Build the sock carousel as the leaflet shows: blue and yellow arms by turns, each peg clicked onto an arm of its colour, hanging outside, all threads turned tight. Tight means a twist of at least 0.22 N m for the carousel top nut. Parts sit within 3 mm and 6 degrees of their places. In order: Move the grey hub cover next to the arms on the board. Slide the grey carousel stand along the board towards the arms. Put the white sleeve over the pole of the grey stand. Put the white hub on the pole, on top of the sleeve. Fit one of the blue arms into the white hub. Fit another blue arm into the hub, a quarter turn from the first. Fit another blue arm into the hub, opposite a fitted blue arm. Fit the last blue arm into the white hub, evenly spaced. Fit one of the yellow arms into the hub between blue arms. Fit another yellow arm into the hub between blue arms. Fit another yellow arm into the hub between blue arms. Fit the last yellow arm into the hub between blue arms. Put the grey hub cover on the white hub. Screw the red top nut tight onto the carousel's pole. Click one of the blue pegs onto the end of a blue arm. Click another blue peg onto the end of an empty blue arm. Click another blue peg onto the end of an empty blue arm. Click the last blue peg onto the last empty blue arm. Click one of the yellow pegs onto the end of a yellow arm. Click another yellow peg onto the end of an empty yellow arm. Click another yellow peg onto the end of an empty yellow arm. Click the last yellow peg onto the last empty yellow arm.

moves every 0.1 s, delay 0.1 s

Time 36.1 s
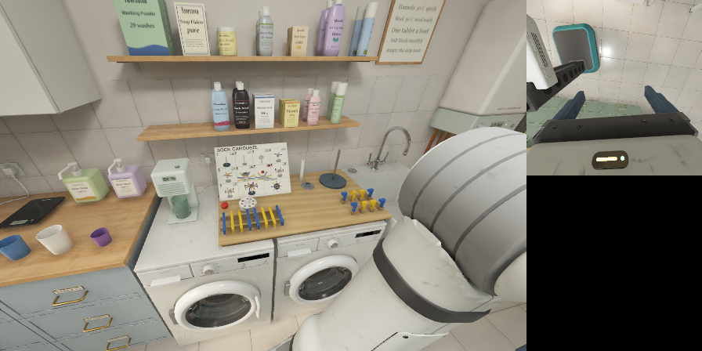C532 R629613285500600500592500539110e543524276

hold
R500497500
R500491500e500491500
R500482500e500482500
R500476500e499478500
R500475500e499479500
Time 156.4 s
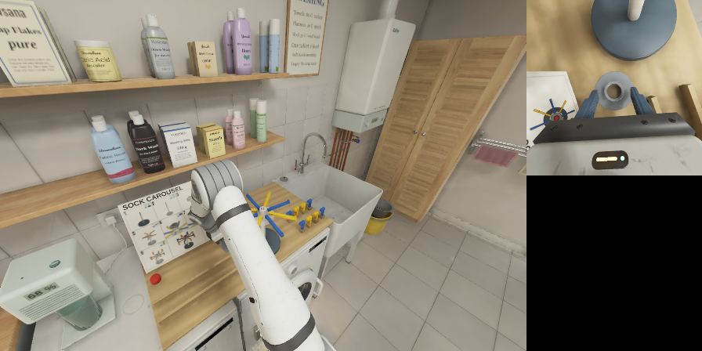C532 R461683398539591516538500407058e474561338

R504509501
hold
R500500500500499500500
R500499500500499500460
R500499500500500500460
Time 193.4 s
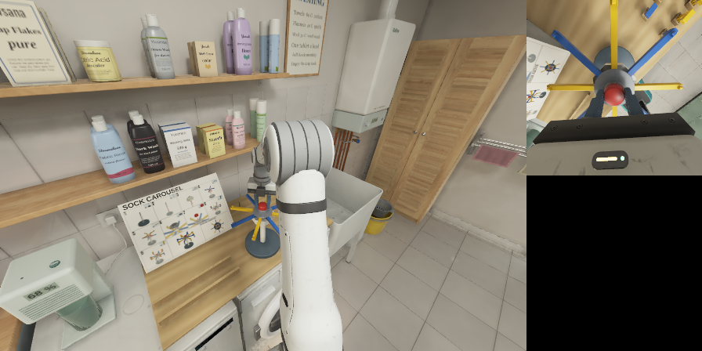C532 R499632401500600500596500473037e513533319

R500500500500555500500
R500500500500555500500
R500500500500555500500
R500500500500555500500
R500500500500555500500
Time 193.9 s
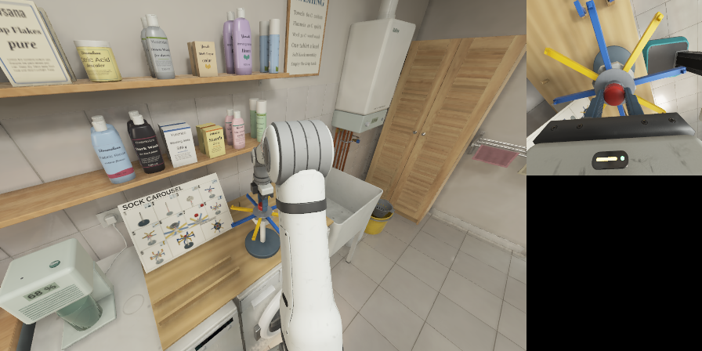C532 R499633401500600500526500403037e513533319

R500500500500555500500
R500500500500555500500
R500500500500555500500
R500500500500555500500
R500500500500542500510
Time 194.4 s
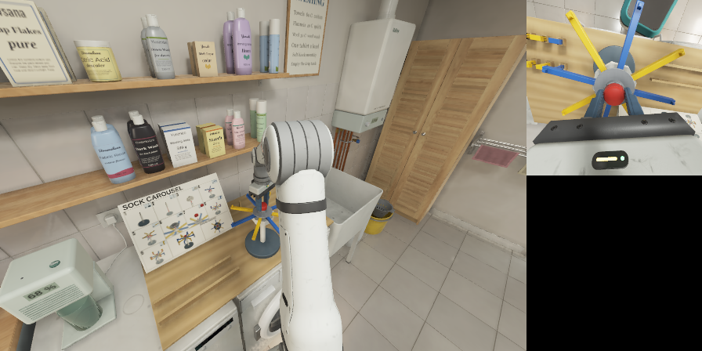C532 R499633401500600499430500428037e513533320

R500500500500520500509
hold
R500500500500501500500
R500500500500488500500
R500500500500467500500
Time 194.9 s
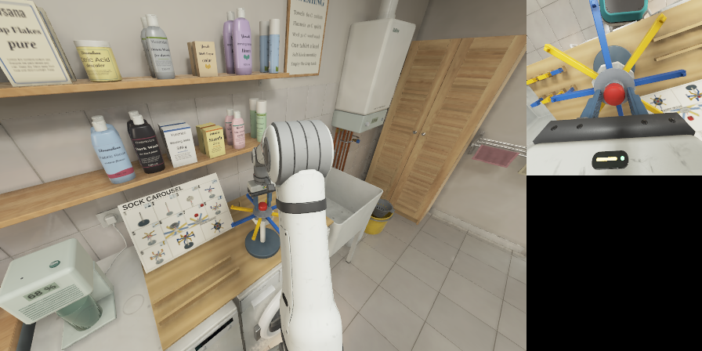C532 R499633401500600499408500460046e513533320

R500499500500452500500
R500499500500448500500
R500500500500447500500
R500500499500447500500
R500500499500447500500
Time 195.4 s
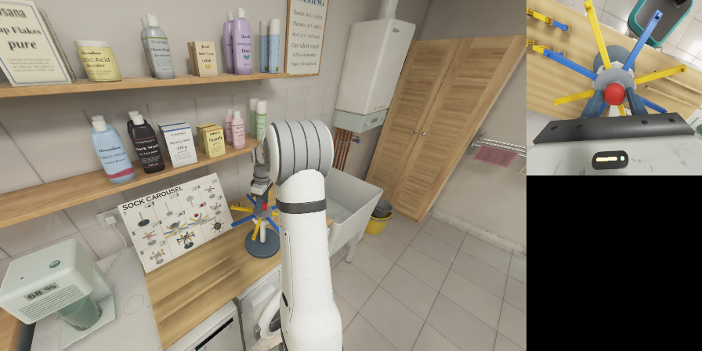C532 R499633401500600500467500406046e513533320

R500499500500447500500
R500500500500448500500
R500500500500448500500
R501500500500447500500
R501500500500447500500
